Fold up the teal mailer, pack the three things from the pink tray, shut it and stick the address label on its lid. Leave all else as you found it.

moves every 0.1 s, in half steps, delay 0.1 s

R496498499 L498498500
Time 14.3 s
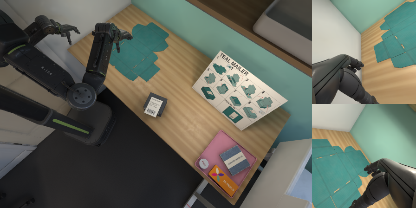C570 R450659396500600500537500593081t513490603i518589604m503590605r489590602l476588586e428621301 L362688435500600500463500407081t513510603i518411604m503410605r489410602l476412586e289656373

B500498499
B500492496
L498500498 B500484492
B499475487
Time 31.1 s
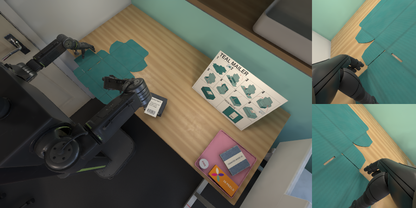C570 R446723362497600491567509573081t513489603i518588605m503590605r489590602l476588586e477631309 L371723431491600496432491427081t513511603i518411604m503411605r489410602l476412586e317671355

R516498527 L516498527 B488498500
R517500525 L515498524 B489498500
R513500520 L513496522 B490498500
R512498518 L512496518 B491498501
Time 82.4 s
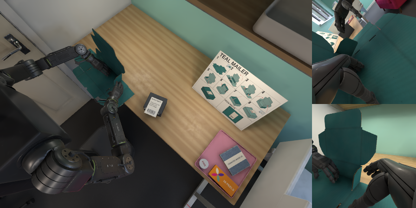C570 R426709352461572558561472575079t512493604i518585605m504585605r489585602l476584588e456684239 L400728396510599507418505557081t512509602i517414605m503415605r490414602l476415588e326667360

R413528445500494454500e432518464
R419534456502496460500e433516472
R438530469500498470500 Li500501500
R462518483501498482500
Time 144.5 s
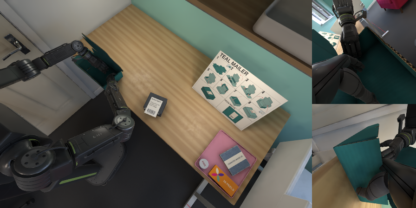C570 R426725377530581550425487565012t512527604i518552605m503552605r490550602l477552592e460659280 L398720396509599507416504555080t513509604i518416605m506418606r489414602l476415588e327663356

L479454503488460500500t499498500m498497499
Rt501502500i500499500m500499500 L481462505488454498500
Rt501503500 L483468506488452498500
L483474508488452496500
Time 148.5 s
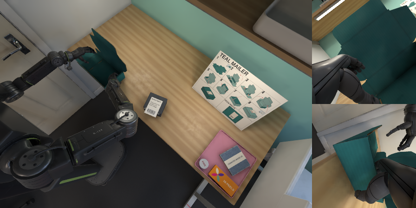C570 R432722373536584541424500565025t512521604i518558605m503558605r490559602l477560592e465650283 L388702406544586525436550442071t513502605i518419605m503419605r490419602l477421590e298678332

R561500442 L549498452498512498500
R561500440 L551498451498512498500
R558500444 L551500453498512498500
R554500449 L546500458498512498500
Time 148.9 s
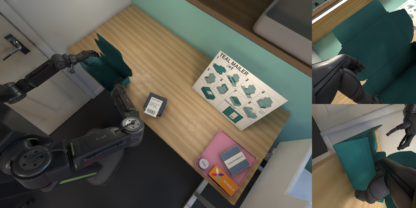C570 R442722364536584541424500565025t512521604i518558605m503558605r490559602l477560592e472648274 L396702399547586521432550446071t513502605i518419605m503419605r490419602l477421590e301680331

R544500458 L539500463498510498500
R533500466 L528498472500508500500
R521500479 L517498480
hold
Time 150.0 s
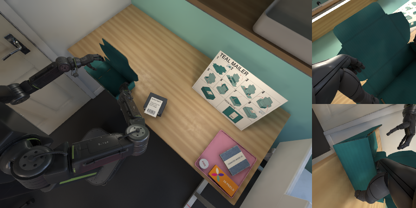C570 R450722356536584541424500565025t512521604i518558605m503558605r490559602l477560592e477645266 L403702392548586518429550450071t513502605i518419605m503419605r490419602l477421590e305681330

R497498495 L496498499
hold
hold
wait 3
B500499500
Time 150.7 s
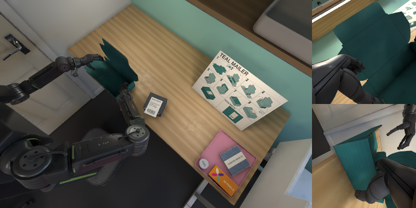C570 R450722356536584541424500565025t512521604i518558605m503558605r490559602l477560592e477645266 L403702392548586518429550450071t513502605i518419605m503419605r490419602l477421590e305681330

B499497500
B498495500
B498494500
B498493500
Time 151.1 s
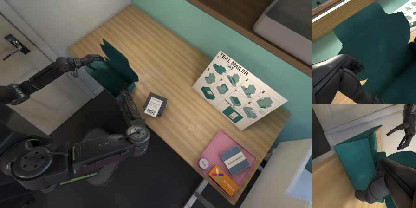C570 R451722355536584541424500565025t512521604i518558605m503558605r490559602l477560592e478645265 L404702391548586518429550450071t513502605i518419605m503419605r490419602l477421590e306681329

L500500498 B497492500
B497491500
B497490500
B496490500
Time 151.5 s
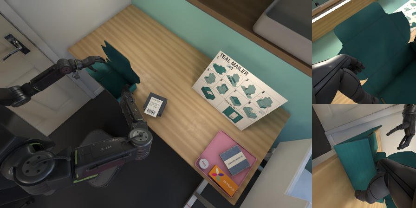C570 R453722352536584541424500565025t512521604i518558605m503558605r490559602l477560592e480645262 L406702388548586518429550450071t513502605i518419605m503419605r490419602l477421590e308681326

B496490500
B497491500
B497491500
B497492500
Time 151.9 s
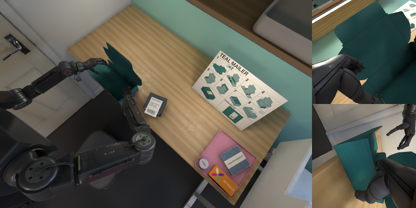C570 R456722348536584541424500565025t512521604i518558605m503558605r490559602l477560592e483645258 L409702385548586518429550450071t513502605i518419605m503419605r490419602l477421590e311681323

B498493500
B498494500
B499495500
hold
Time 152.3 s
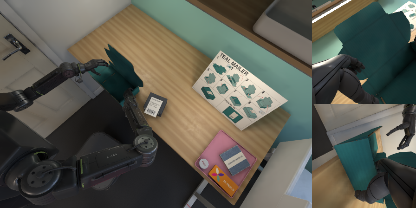C570 R458722346536584541424500565025t512521604i518558605m503558605r490559602l477560592e485645256 L411702383548586518429550450071t513502605i518419605m503419605r490419602l477421590e313681320

B499499500
B499499500
B499497500
B499495500
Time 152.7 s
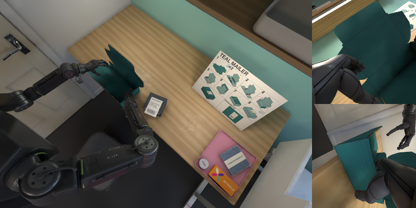C570 R459722346536584541424500565025t512521604i518558605m503558605r490559602l477560592e485645255 L412702382548586518429550450071t513502605i518419605m503419605r490419602l477421590e314681319

B498494500
B497492500
R500498498 B497491500
B497491500
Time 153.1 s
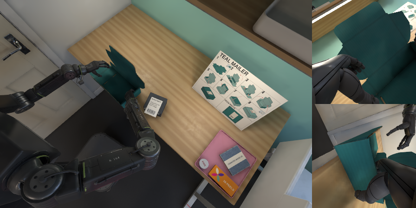C570 R461722343536584541424500565025t512521604i518558605m503558605r490559602l477560592e487645253 L414702380548586518429550450071t513502605i518419605m503419605r490419602l477421590e315681317

B497491500
B497492500
B498494500
B498495500
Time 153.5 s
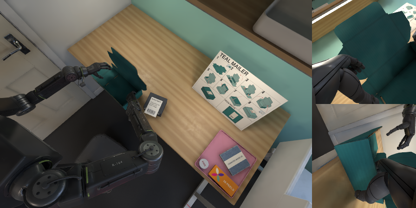C570 R463722340536584541424500565025t512521604i518558605m503558605r490559602l477560592e490645250 L416702377548586518429550450071t513502605i518419605m503419605r490419602l477421590e318681314

hold
hold
hold
hold
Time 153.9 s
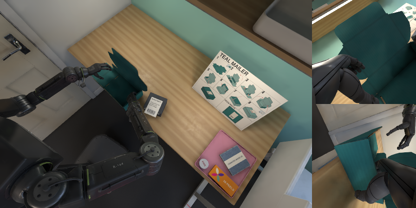C570 R464722339536584541424500565025t512521604i518558605m503558605r490559602l477560592e491645249 L417702376548586518429550450071t513502605i518419605m503419605r490419602l477421590e319681313

R496490499493504507500t500495500i500505500m500505500r500505500l500505500
R494480499486508516500t500489500i500510500m500511500r500511500l500510500
R490466501478510525500t500484500i500515500m500516500r500514500l500513500
R488454502474512531500t500482500i500517500m500518500r500516500l500514499
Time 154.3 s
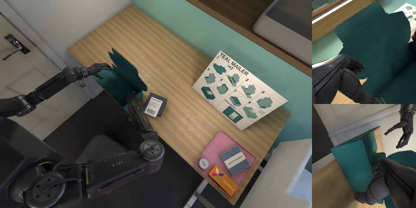C570 R463721339532587537426499567038t512514604i518565605m503565605r490565602l477567592e491642251 L417702376548586518429550450071t513502605i518419605m503419605r490419602l477421590e319681313

R481430505471514532500t500482500i500516501m500518500r500518500l500513497
R475414509472514528500m500512500l500509497e497376562
R460420525477512523500i500506500l500507497e489418551
R442442540481512518500
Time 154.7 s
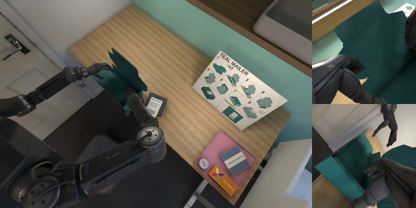C570 R460710340518596521431497572077t512495605i518584606m503584605r490585602l477582589e492625260 L417702376548586518429550450071t513502605i518419605m503419605r490419602l477421590e319681313

R424474564486510514500
R415498577490510511500
R430518565495508507500
R453528544497506506500 L498498500
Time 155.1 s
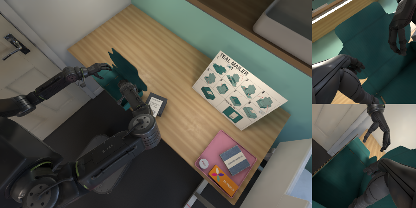C570 R448706350512599512436498577079t512494605i518585606m503585605r490586602l477585587e487622270 L417702376548586518429550450071t513502605i518419605m503419605r490419602l477421590e319681313

R479542523497504506500 L495498503
R492552513497502506500 L488498512498500502500
R497558508497502506500 L466500542491500505500
R499558506 L443502575483500508500
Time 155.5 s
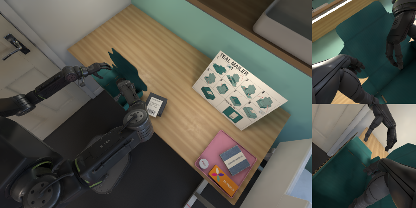C570 R444713355509599509437498578079t512494605i518585606m503585605r490586602l477585587e481628276 L416702377548586517429549449071t513502605i518419605m503419605r490419602l477421590e318681314

R499556504 L430502599474500511500
R500552502500500502500 L437504606470498512500
R502546500 L477510590466490511500
R502540500 L523520568464482509500
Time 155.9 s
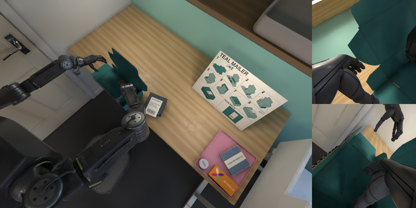C570 R444722356507599508438498578079t512494605i518585606m503585605r490586602l477585587e477637277 L405703393543590505427537443071t513502605i518419605m503419605r490419602l477421590e314673326

R502536498 L554534544467476507500
R502532498 L563552529471476508500
R502524498 L551572513478480511500
R503520496 L531582498482486512500
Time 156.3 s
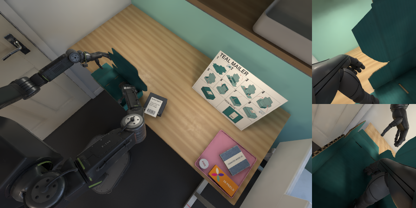C570 R444728357506599508438497578080t512493604i518585606m503585605r490586602l477585587e474644276 L413710400539592491433522429071t513502605i518419605m503419605r490419602l477421590e327670333

L509570481490492511500
Ri500501499 L490544468497494508500
L474522452501496506500
Rt501502501 L466508439503496506500
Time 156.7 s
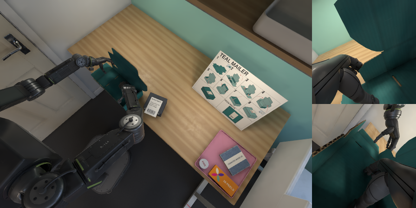C570 R444728357507599508438498578080t512492604i518584606m504585605r490586602l477585587e473645277 L413720397535593488436514424071t513502605i518419605m503419605r490419602l477421590e334671332

Rt500503501i500502499 L476502428507496511500i500501500
Ri500502498m499501501 L491498420512496516500
Rt500505502m500500501 L513496421516498518500
Rt500512503i500498501m500497501 L529496423516498518500
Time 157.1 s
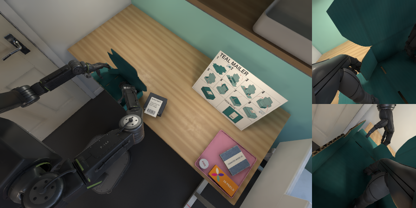C570 R444728357507599509438497578080t512492604i518583606m504584605r490586602l477585587e473645277 L409720386529596494437514424071t513502605i518418605m503419605r490419602l477421590e325676325

Rt500519503i500494501m500495501 L546498434514498516500i500502501
Rt500520503 L557498441510498514500
R503518494500500500500i499493502 L564498458507498511500
L569500471505498507500
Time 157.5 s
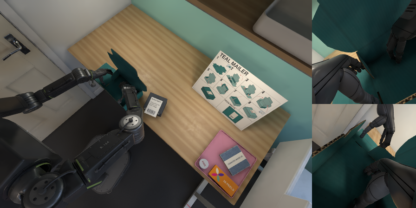C570 R444728357507599508438498578079t512493604i518584606m504585605r490586602l477585587e473645277 L416720375520598501437514424070t513502605i517420606m503419605r490419602l477421590e328681318

Rt500515503i500495502m500496501 L568502489503500505500i501501500
Rt500511503i500497501m500497501 L563502501503500505500
Rt500510502 L546502504i501499499
Rt500512503i500497501 L526500504
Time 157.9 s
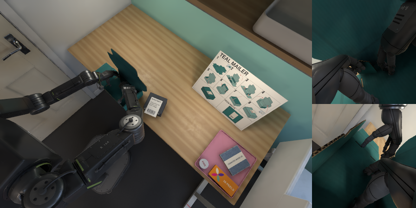C570 R444728357507599509438498578078t513493604i518583606m504585605r490586602l477585587e473645277 L426720373517598503437514424069t513502605i517421606m503419605r490419602l477421590e338682316

Rt500514503i500496501m500497501 L500494500
Rt500513503 L482484498i500499500
Ri500497501 L464460501502502498500
Rt500516503i500495501m499496501 L452438511507504495500
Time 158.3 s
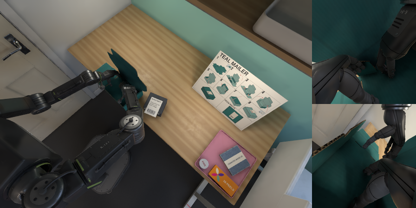C570 R444728357507599509438497578078t513493604i518583606m504585605r490586602l477585587e473645277 L426719373517598504437514424070t513502605i518420605m503419605r490419602l477420590e340681317

Rt500520503i499493502m499495501 L454424528514510488500i500499500
L458422539521516481500
L437444532525518481500
L409472514524518485500
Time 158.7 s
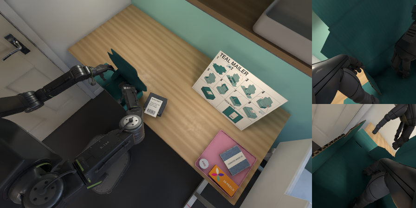C570 R444728357507599509438498578076t512494605i517581607m504585605r490586602l477585587e473645277 L419707378524596511434525429070t513502605i518419605m503419605r490419602l477420590e330680319

Rt501518503 L390494491520514489500
Ri500496501 L390510475517510492500
Rt501517503 L408536467513506492500
Rt501516503 L432562468511502491500
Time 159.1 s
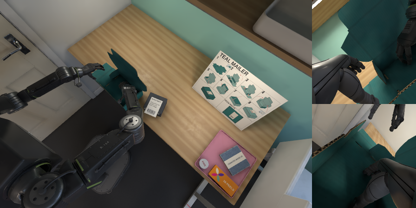C570 R444728357507599509438497578076t512494605i517581607m503584605r490586602l477585587e473645277 L402705377532593521431537438070t513502605i518419605m503419605r490419602l477420590e310677316

Rm500496500 L465562487
L495544509
Rt501519503i500494501m500495500 L525524536498500502500
L547512553495500503500
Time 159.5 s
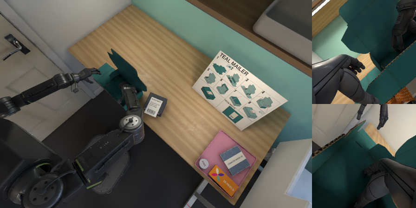C570 R444728357507599509438497579075t512495605i517581607m503583605r490586602l477585587e473645276 L396714375535591524432542440070t513502605i518419605m503419605r490419602l477420590e303677310

Rt501517503i500495501 L561504553495500505500
Rt501513502i500496500m500499500 L569500540495500507500
Rt501509502i500498501m500500501 L574500518495500507500
Rt500506501i500499500m500501500 L577500499493500509500
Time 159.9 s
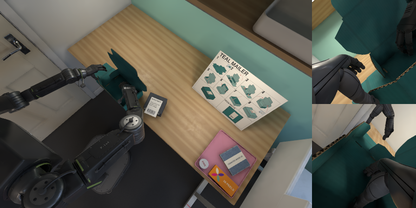C570 R444728357507599509438498579075t512495605i517582606m503581605r490586602l477585587e473645277 L406715382532592521431538439072t512504604i518419605m503419605r490419602l477420590e312677318

R501520496t500506501i501500500m500502500 L575502482493500509500t501498500
Rt500504501i500501500m500503500 L571502468493500509500
Rt500504501 L561502452493500509500
Rt500503501i500502500 L549502440493500509500t503499500
